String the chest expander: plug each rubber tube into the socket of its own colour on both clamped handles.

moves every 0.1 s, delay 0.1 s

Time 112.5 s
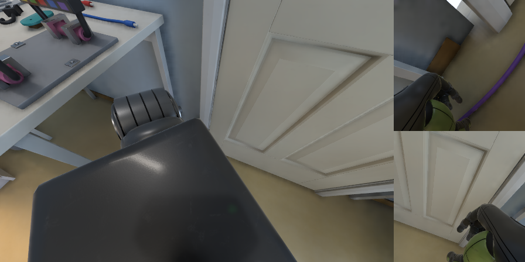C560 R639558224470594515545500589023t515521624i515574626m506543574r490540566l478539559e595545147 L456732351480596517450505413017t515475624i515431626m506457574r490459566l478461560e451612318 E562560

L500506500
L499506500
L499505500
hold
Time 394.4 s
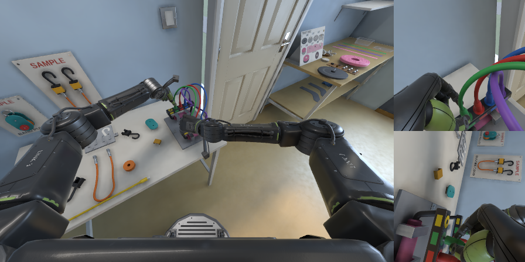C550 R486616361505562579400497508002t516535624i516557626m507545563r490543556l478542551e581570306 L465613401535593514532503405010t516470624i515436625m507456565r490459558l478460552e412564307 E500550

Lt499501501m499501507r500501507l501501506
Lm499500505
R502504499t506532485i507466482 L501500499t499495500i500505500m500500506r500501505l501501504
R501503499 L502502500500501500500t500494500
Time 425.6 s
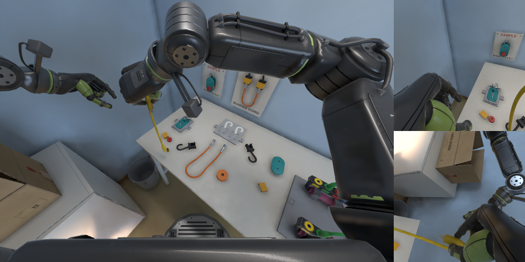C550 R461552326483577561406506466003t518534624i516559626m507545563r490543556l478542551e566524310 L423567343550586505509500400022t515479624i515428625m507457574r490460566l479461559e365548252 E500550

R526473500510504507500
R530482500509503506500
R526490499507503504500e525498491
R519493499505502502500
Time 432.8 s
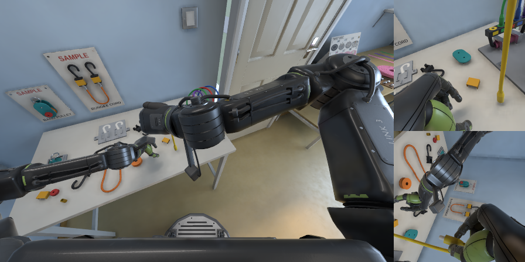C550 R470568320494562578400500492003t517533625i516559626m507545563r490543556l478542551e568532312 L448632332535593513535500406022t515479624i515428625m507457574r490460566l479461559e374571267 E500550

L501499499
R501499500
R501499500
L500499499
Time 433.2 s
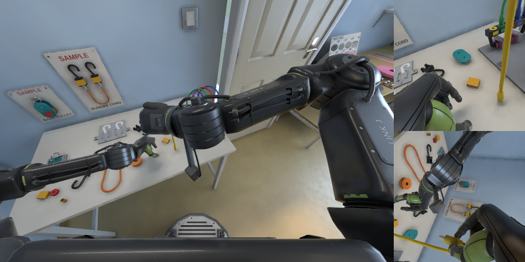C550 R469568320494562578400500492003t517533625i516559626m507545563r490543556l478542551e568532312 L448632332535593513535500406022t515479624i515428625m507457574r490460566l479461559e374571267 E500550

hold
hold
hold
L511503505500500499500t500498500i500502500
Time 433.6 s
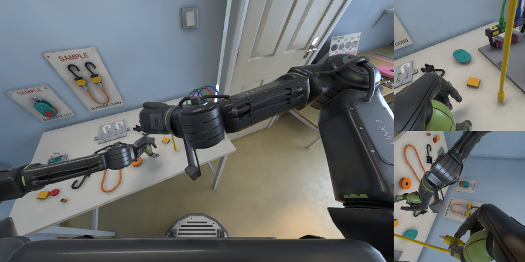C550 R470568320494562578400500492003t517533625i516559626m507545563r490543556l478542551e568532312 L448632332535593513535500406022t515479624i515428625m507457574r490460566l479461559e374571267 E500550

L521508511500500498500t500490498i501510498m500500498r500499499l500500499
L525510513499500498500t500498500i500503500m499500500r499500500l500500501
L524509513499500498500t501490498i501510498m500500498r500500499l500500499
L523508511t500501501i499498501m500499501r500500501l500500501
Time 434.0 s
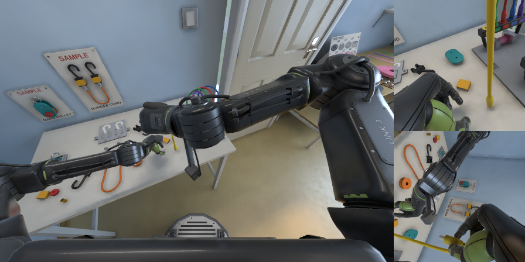C550 R470569320494562578400500492003t517533625i516559626m507545563r490543556l478542551e568532312 L457636337538592512534498406012t515473623i516434625m506457573r490460566l479461559e380577274 E500550

L522506509500500499500t500494499i500506499m500499500r500500499l500500499
L519503507t499504501i499496501m500500501r500500501l500500501e515507515
L517502506
L516501505m500500501
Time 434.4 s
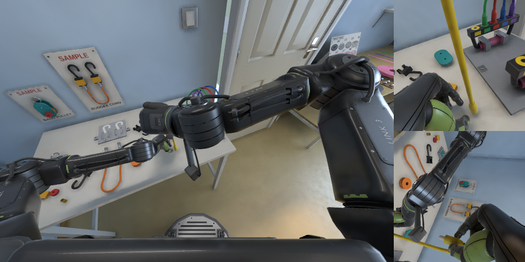C550 R469568320494562578400500492003t517533625i516559626m507545563r490543556l478542551e568532312 L465638341539592512534497406012t515472624i515434625m507457574r490460566l479461559e386581280 E500550

L516500504
L510500502
L504499500
hold
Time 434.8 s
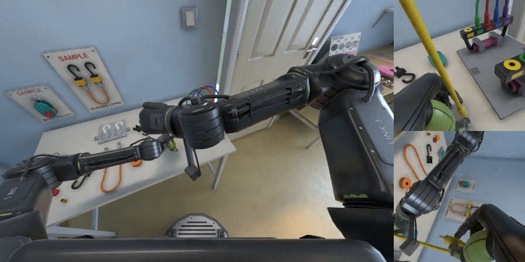C550 R469568320494562578400500492003t517533625i516559626m507545563r490543556l478542551e568532312 L469639342538592512534497406015t515474624i515433625m506456574r490460566l479461560e389583283 E500550

hold
L500498499t500496500i500505500
L499498499
Lt500496500i500505500
L500499499t500496500i500505500
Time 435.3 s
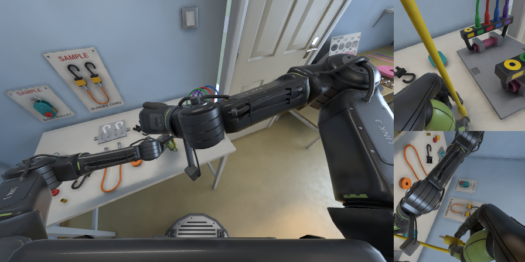C550 R469568320494562578400500492003t517533625i516559626m507545563r490543556l478542551e568532312 L469638342539592512534498406009t515471624i515437625m506456574r490460566l479461560e389583282 E500550

Li501505500
Lt500497500i501505500
Lt501496499i501506498
Lt502484495i503516494m500500497r500500497l500500498
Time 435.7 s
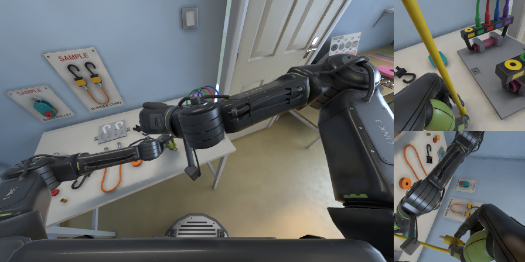C550 R469568320494562578400500492003t517533625i516559626m507545563r490543556l478542551e568532312 L469638342539591512534498406005t515469624i516441626m506456574r490460566l479461560e389583282 E500550

Lt503473489i505525488
Lt503470487i505528486m500500497r500500497l501500497
Lt504470487i506529485m500500497r500500497
Lt504470486i506530484m500500497r500500497l501499498
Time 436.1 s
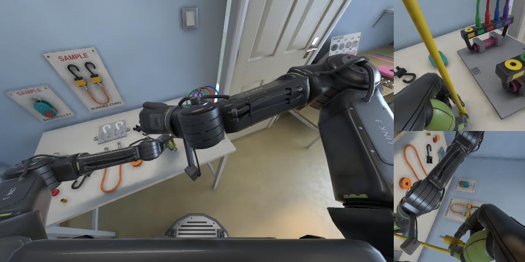C550 R469569320494562578400500492003t517533625i516559626m507545563r490543556l478542551e568532312 L469639342539592512534498406002t515466624i516442625m507456571r490460563l479461557e389583282 E500550

R503499500500501500500 L501497500t504469486i506531484m500500497r500500497l501500498
R512499502500502500500 L501490504500501500500t504469485i506531483m500500497r500500497l500500498
R523499505500504500500 L501480510500502500500t504468485i506532483m500500497l500500498
R536501509500506501500 L501468518500503501500m500500497r500499497l500500498
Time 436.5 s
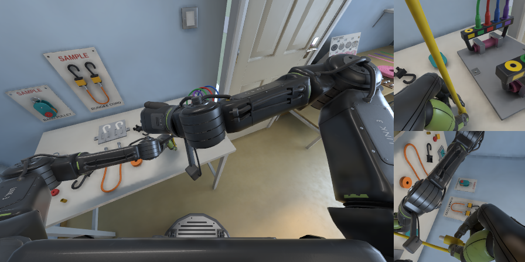C550 R471569321495562578400500493003t517533625i516559626m507545563r490543556l478542551e570532311 L469637343539591511534498406002t515466623i516442625m507456568r490460560l479460555e389582283 E500550

R544504514500507500500 L501458523501503501500m500500497l500499498e501477515
R542510518500508500500 L501454525501504501500e500474515
R534517520500508500500 L500455525500504501500t505469485m500499498r499499499l500499499e502476514
R522525523501507500500 L499459527500504501500e505479514
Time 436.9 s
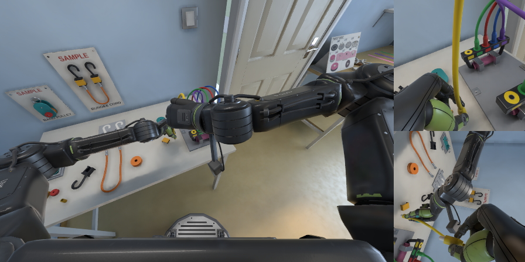C550 R489572328503562578400499505003t517533625i516559626m507545563r490543556l478542551e587537306 L468619354538592510529499404002t515466623i516442625m507456564r491459557l479459552e389571290 E500550

R512531524501506499500 L499464530501504501500e507481514
R503534524500505499500 L500474535501504500500r500499499l500499499
R497535523500504500500 L499484538501503500500
R494536523500504500500e489522506 L500494539501503501500
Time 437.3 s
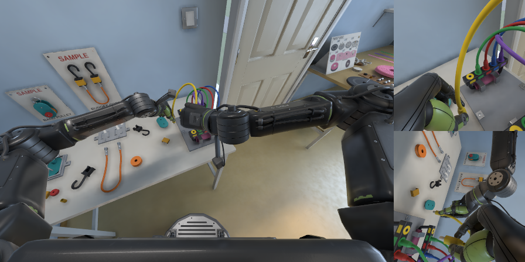C550 R494585339510562578401500513003t517533625i516559626m507545563r490543556l478542551e588548306 L468606368538592508523499403002t515465623i516442625m507455563r490458556l478458551e394565296 E500550

R494536522500504500500t500514495i502487495 L500500540e521498516
R494535522501504500500 L499504540500502500500e523497516
R494532521501503500500t501516494i503484494 L499503539501502500500e524496515
R496530516500503500500t501518493i503482493 L499507531
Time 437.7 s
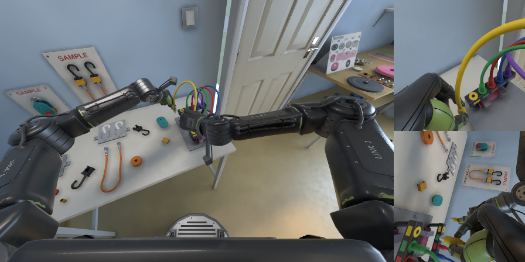C550 R491599348514561578402500518003t517534624i516559626m507545563r490543556l478542551e584554308 L468606383537593507520499402002t515465623i516442625m507455563r490458556l478458551e400564301 E500550

R497519512t502521492i504479492 L500503522
R498509505t501519493i503481493r500501500 L500501510
R500502500t500511497i501488496
hold
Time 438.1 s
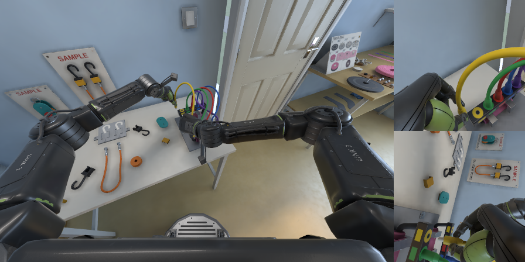C550 R489609353517562577402500521003t517534624i518559626m507545563r490543556l478542551e580560308 L468609393537593507519500402002t515465623i516442625m507455563r490458556l478458551e407564304 E500550

hold
hold
Lt506469486r500499500
R500498500
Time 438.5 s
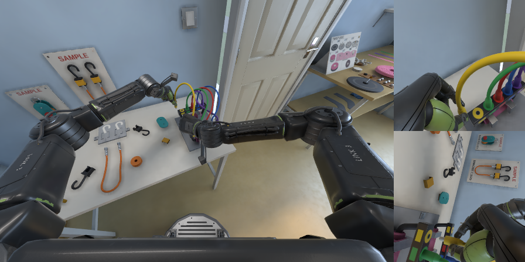C550 R489609353516562577402500521004t517533625i516559626m507545563r490543556l478542551e580561308 L468609394537593507519500402002t515465623i516442625m507455563r490458556l478458551e407564304 E500550

hold
hold
Rt501513496
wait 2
R502506499498501500500 L507502502501501500500
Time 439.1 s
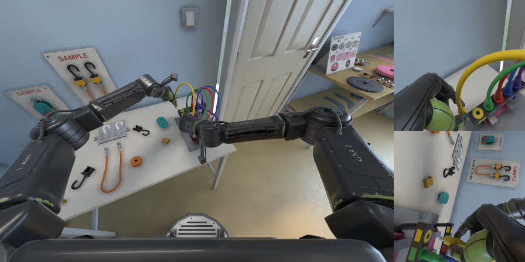C550 R489609353516561577402500521003t517533625i516559626m507545563r490543556l478542551e580560308 L468609393537593507519500402002t516466623i516442625m507455563r490457556l478458551e407565304 E500550

R503512499496501501500 L514505504
R503512499496501501500 L518507505501500500500
R502507499 L516506504502500500500
R501505499 L511506502
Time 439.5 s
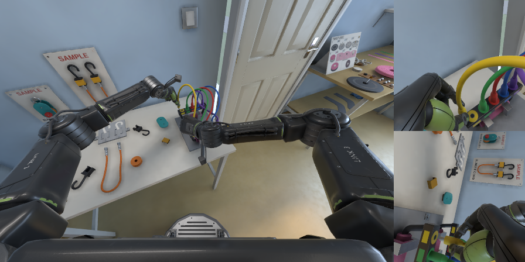C550 R490613353517565574402500522003t517533625i516559626m507545563r490543556l478542551e581562308 L472611395537593508518501402002t516466623i516442625m507455563r490457556l478458551e411566306 E500550

R500504499 L504506500
R500504499 L501505499
R500504499 L500504499
R501503499 L500504499
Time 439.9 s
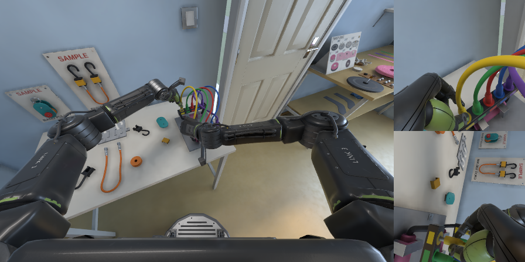C550 R490615354517565574403500522003t517533625i516559626m507545563r490543556l478542551e580564307 L475614396537592509518502402002t516466623i516442625m507455563r490457556l478458551e414568307 E500550

Rt502514495i502487495 L500505499
Rt503516494i503484494
R501501499t503519493i503482493
Rt503521493i503479492 L500502499
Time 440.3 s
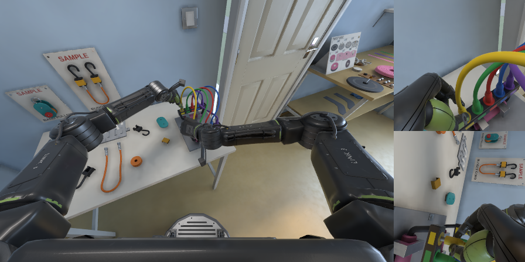C550 R490615354517565574402500522003t517534624i516559626m507545563r490543556l478542551e580564308 L475615397537592509518503402002t516466623i516442625m507455563r490457556l478458551e414568307 E500550

Rt503523491i504477490
Rt504528488i506472487
R502503499t504531486i506470485 L500504498
R502504499i506469484 L500506498t504470487i506531484
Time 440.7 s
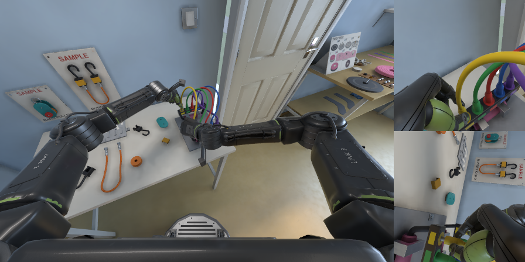C550 R490615354517565574402500522002t517534624i516558626m507545563r490543556l478542551e580564308 L475615397537592509518503402002t516466624i516442625m507455563r490457556l478458551e414568307 E500550

R503506499 L499507498
R503507499 L499508498
Ri506469484 L499509498
L500508498
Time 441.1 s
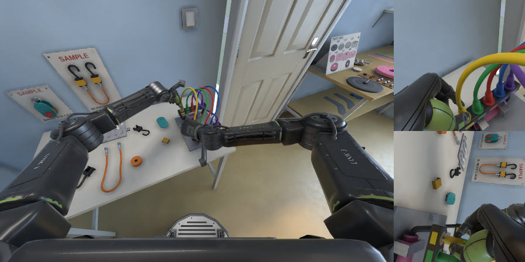C550 R491617354517565575402500522002t517535624i516558626m507545563r490543556l478542551e581566308 L475616397538592510518503402002t518466624i516442625m507455563r490457556l478458551e414569307 E500550

Lt502471487i506530484
hold
hold
hold
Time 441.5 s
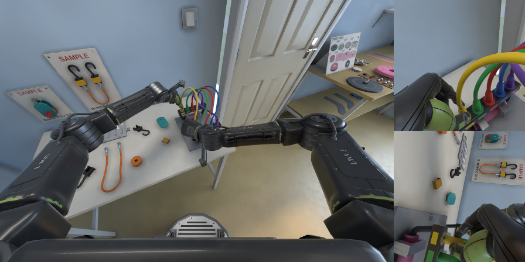C550 R491617354517565575402499522002t517535624i516558626m507545563r490543556l478542551e581566308 L475616397538592510518503402002t518466624i516442625m507455563r490457556l478458551e414569307 E500550

L500508497
hold
L500506497
Lt501472487
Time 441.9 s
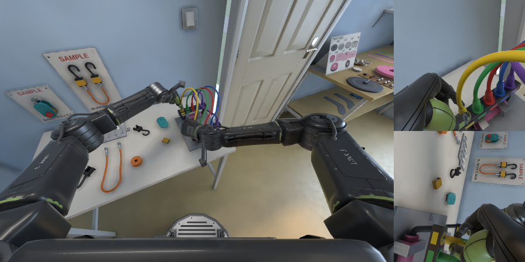C550 R491617354517565574402499522002t517535624i516558626m507545563r490543556l478542551e581565308 L475616397538592510518503402002t518466624i516442625m507455563r490457556l478458551e414569307 E500550

hold
hold
L500502498t500485495i503516494
L500499498t501500500i500501500
L501499498t500502500i499498500
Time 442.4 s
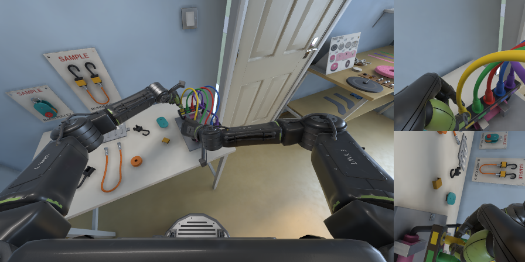C550 R491617354517565574402499522002t517535624i516558626m507545563r490543556l478542551e581565307 L475616397537592510518503402003t518466624i517442625m507455563r490457556l478458551e414569307 E500550

L501498498t500504500i499496500
L501494498t500504500i499496500
L500490499500499501500t500503500
L500492499m500500502r500501501l500501501
